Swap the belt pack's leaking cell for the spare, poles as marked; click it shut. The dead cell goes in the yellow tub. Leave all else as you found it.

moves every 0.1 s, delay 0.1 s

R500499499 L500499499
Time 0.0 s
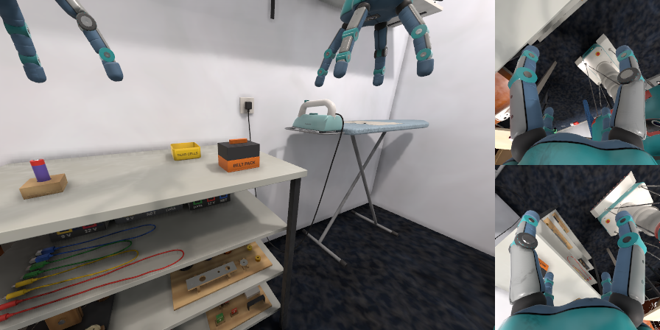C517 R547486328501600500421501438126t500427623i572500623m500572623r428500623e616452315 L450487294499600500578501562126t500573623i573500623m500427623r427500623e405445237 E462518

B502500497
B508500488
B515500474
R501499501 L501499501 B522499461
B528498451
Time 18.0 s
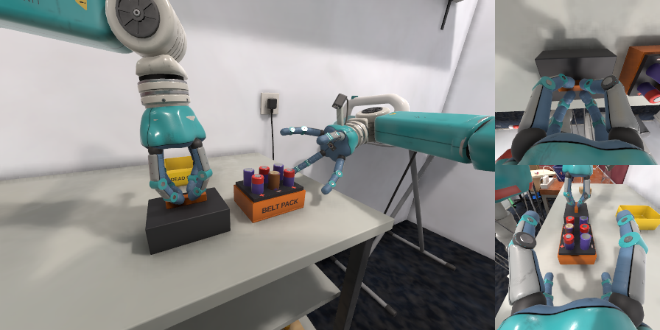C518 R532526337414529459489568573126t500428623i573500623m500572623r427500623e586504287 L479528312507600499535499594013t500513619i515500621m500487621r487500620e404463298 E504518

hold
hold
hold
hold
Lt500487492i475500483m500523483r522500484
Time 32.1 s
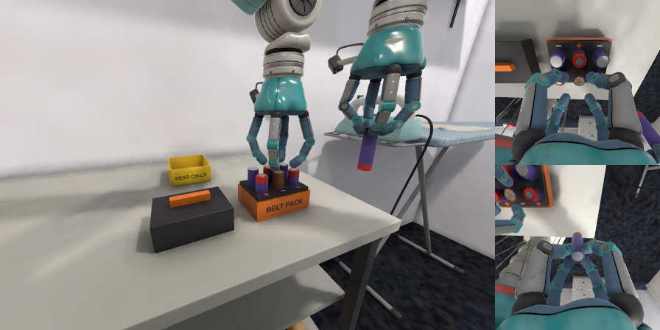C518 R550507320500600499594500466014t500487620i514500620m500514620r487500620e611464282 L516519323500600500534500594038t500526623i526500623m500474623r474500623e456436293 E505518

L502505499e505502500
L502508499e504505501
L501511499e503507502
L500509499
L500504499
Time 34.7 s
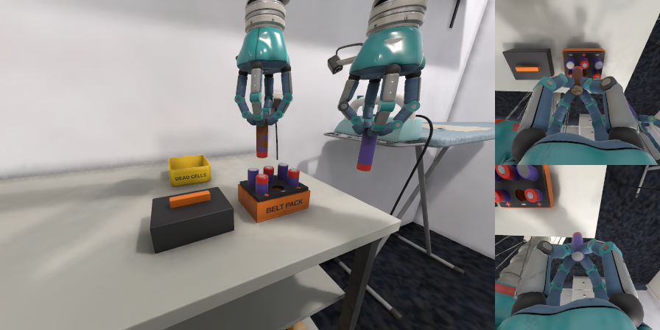C518 R550508320500600499594500466014t500487620i514500620m500514620r487500620e611464282 L507502330500600500534500594014t500514622i515500622m500486621r487500621e449429291 E505518

R499499499 L455504531e474507508
R493498500 L456503531e477508507
R485498500 L457502531e478510507
R470497502 L456503531e479512507
R458496503 L456503531e482514507
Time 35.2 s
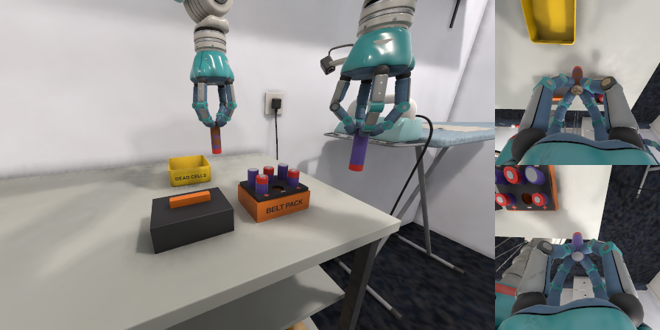C518 R546508320500600499594500466014t500487620i514500620m500514620r487500620e608464284 L482505347500600500534500594014t500514622i515500622m500486621r487500621e435434295 E505518

R452496503 L456503531
R452496503 L457506530
R458496503t500524482i465501468 L466518523501501501500
R466497502 L477530515i469501476m501529479r527501480
R478498501 L490534507
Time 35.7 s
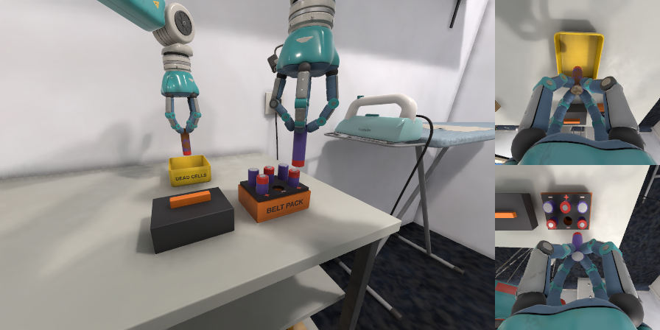C518 R522507322500600499594499466014t500487620i514500620m500514620r487500620e588462291 L461511362500600500535500594014t500514622i515500622m500486621r487500621e427443299 E505518

R487498500 L498531501
R494497499 L501521498
L500512498i468501476m501529479r528501480
R500498499 L500504499i468501476m501529479r528501480
L500500499i468501476m501529479r528501480
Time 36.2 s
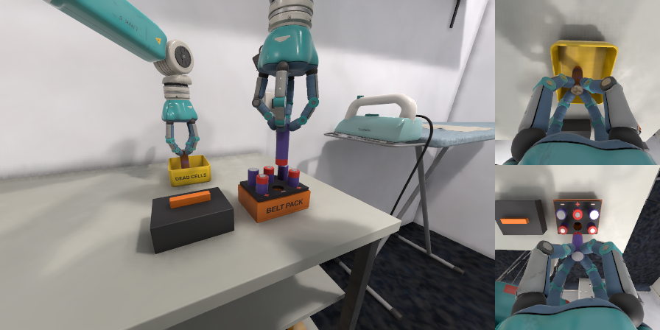C518 R516506323500600499594500466014t500487620i514500620m500514620r487500620e581462293 L460524364499600500535500594014t500514622i515500622m500486621r487500621e426451302 E505518

Li468501476m501529479r528501480
Li468501476m501529479r527501480
R500499499 Lt500483489i475501483m501523485r522501486
R499502500501500500500 Lt500494497i490500495m500509496r508500496
R498507501 Lt500501500i501500500m500499500r499500500
R498514501 Lt500502500i502500500m500498500r498500500
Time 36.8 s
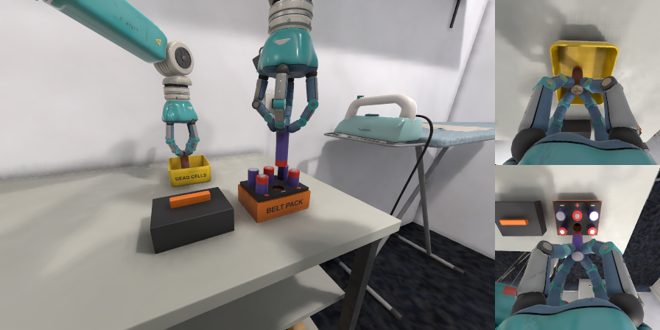C518 R516507323500600500594500466014t500487620i514500620m500514620r487500620e581462293 L460525364499600500535500594016t500515622i516500622m500486622r486500621e426451302 E505518

R499520501 Lt500503500i503500500m500497500r497500500
R500520501 L500497499t500504500i503500500m500497500r497500500
R499516500 L500496499t500510500i509500500m500490500r490500500
R500510499 L500492499t500509501i508500501m500490501r490500501
R500506499 L501486498i507500501r491500502
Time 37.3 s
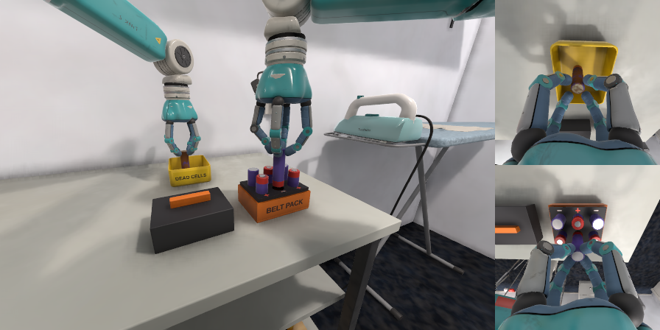C518 R516517324500600500594500466014t500487620i514500620m500514620r487500620e581467293 L460524364499600500535500594030t500523622i522500622m500479622r480500621e426451302 E505518

L504479489
L508476477r497500501
L513484465500500499500t500501500e490470488
L516495457m500499500
L517500454499499500500
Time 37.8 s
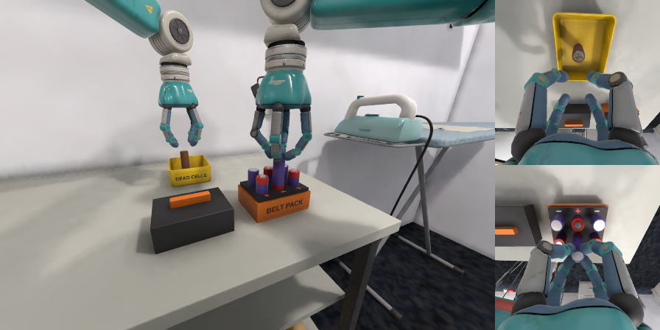C518 R516519324500600500594500466014t500487620i514500620m500514620r487500620e581469293 L464516353500600501535499594040t500527623i527500623m500473623r473500623e423441298 E505518

L517501453
L518500453
L518500453
L517500454
L516500457e508484490
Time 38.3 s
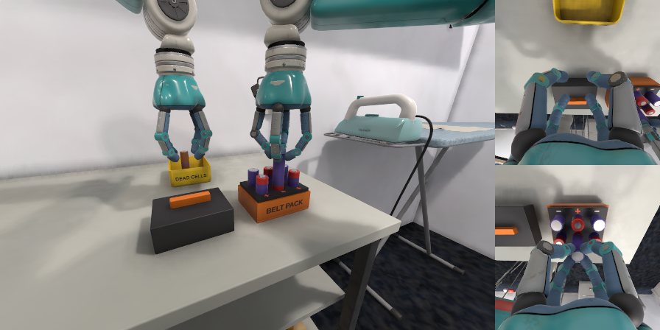C518 R516519324500600500594500466014t500487620i514500620m500514620r487500620e581469293 L474517328499600501534500594042t500528623i527500623m500473623r473500623e421429292 E505518

L514499463e509486491
L511499470499500499500e508490494
L507499479
L504499487
L502499494
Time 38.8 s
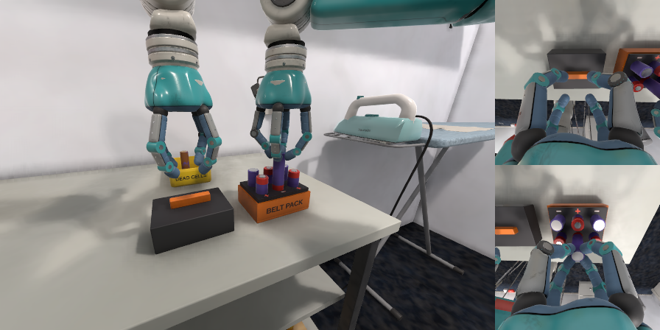C518 R516519324500600500594500466014t500487620i514500620m500514620r487500620e581468293 L480517312500600500534500594042t500528623i527500623m500473623r473500623e425422287 E505518

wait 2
L500499499
R500499499
R500501499 L500503499
R500505499 L500507498
R500510499 L499514498
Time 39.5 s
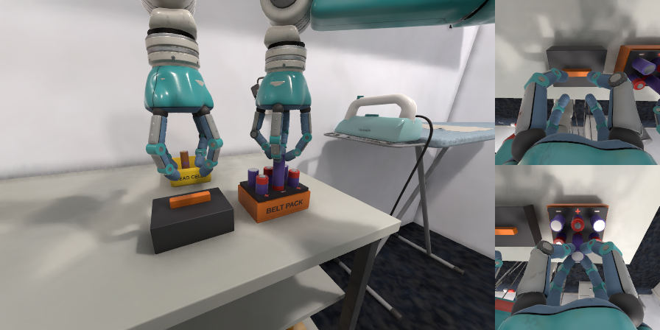C518 R516519324500600500594500466014t500487620i514500620m500514620r487500620e581469293 L480518311500600500534500594042t500528623i527500623m500473623r473500623e426422287 E505518

R500514499 L499520498
R500513500 L500520498
R500511500 L500516498
R500507499 L499511499
R500504499 L499506499
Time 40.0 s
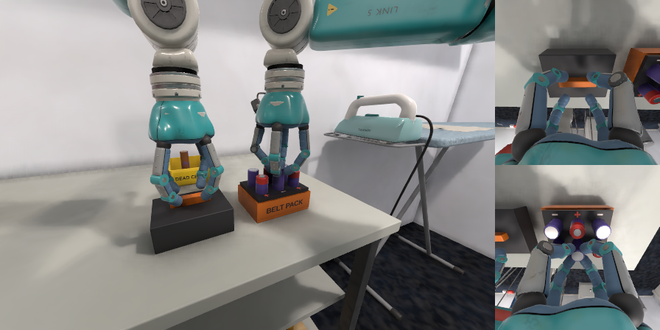C518 R516526324500600500594500466014t500487620i514500620m500514620r487500620e581473293 L480528311500600500534500594042t500528623i527500623m500473623r473500623e429426291 E505518

L500502499
hold
hold
hold
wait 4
R500497500t500513493i479501487m500479487r520501488 Lt500492500i492500500m500508500r509500500
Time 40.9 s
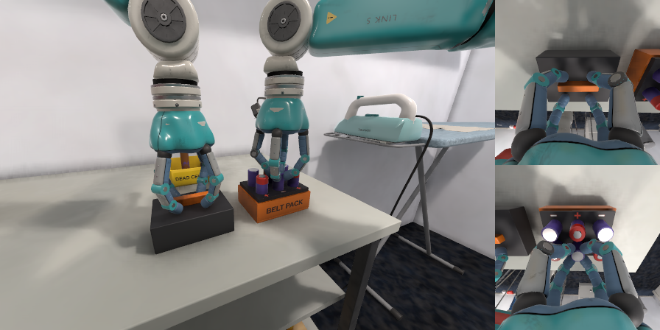C518 R516528324500600500594500466014t500487620i514500620m500514620r487500620e581473293 L480530311500600500534500594042t500528623i527500623m500473623r473500623e430427291 E505518

Rt500499500i499500500m500499500r501500500 L500499500t500488500i488500500m500511500r512500500
R500497499t500499500i501500500m500501500r499500500 Lt500488500i488500500m500511500r513500500
Rt500498500i502500500m500502500r498500500 L500499499t500496499i494500498m500505499r506500498
Rt500497499i503500499m500503499r497500499 Lt500486493i479500489m500520490r521500489
R500497499 Lt500476484i467500475m500533476r533500475
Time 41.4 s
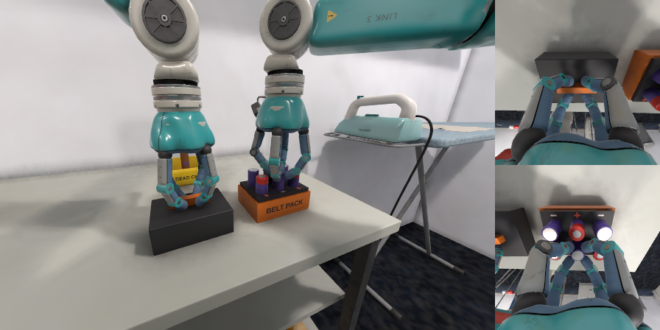C518 R516527324500600500594500466020t500483621i517500621m500517621r484500621e581473293 L480530311500600500534500594021t500517623i516500623m500483623r484500623e430427292 E505518

R500492499m500502500 Lt500471478i462500466m500538467r539500465
R500485499t500498501i503500501m500503501r497500501 L500497499t500472478i462500465m500538466r538500464
R504474498t500497502i504500502m500504502r496500502 L500491499t500473479r538500465
R511466497t500496502i505500502m500505502r495500502 L500482499
R526473496t500496502i504500502m500505502r495500502 L500468499m500538465
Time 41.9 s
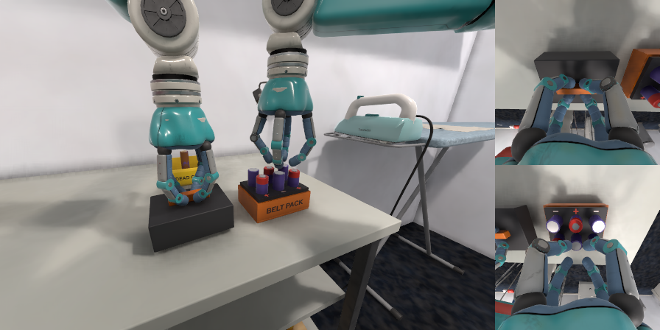C518 R517519324500600500594500466028t500480621i521500622m500520622r480500621e582470293 L480528311500600500534500594014t500513621i514500621m500486622r486500622e429426291 E505518

R540486495t500496501i503500501 L502456500
R547494495i502500501r497500501 L511453505
R548496495i502500500 L521460510
R548496495500500500500m500501500 L533477516
R548496495i501500500 L543494521e540512510
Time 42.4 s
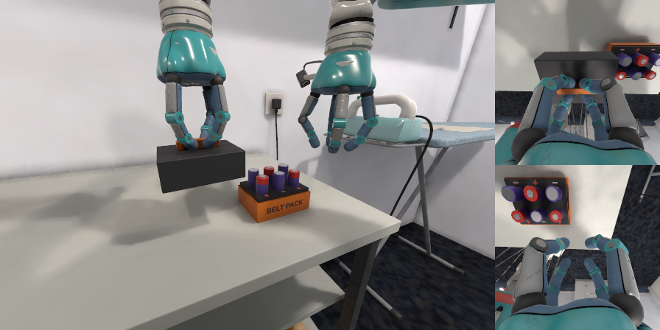C518 R540513322500600500594500466036t500475623i524500623m500524623r475500623e600466288 L486507314500600500534500594014t500513621i514500621m500486622r486500622e426420286 E505518

R546496496 L547502522
R544496496 L545503521
R538496496500500500500 L539502518501500500500
R530497496 L531502514t500474481i462500466
R520497497 L521500510
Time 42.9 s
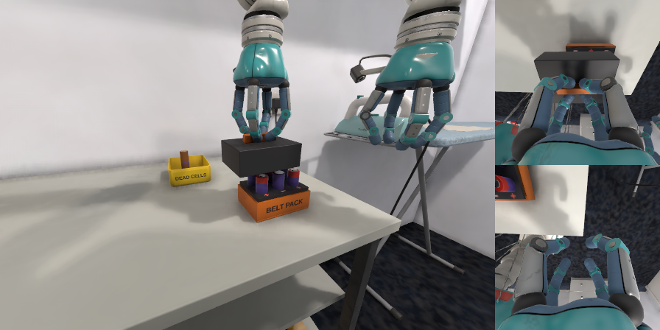C518 R563511320500600501594501466037t500475623i525500623m500525623r475500623e619465277 L509508325500600499534501594014t500513621i514500621m500486622r486500622e448429291 E505518

R511498498 L512500506
R505498499 L505499502
hold
hold
hold
Lt500475481i463500466r538500466
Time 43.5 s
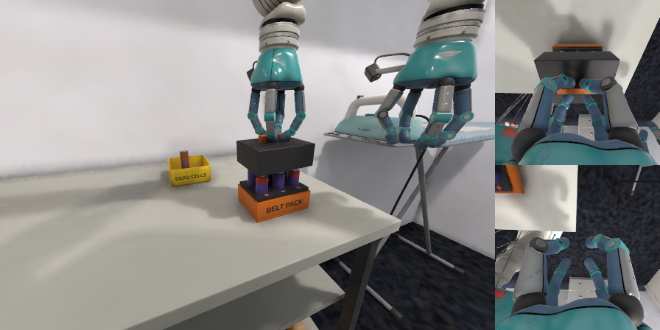C518 R568511320500600500594500466037t500475623i525500623m500525623r475500623e623465273 L514509327500600500534500594014t500513621i514500622m500486622r486500622e454433292 E505518

hold
L500501499
L499505497500501499500
L498511495501502499500
L498515494504501499500
L499515494505500499500
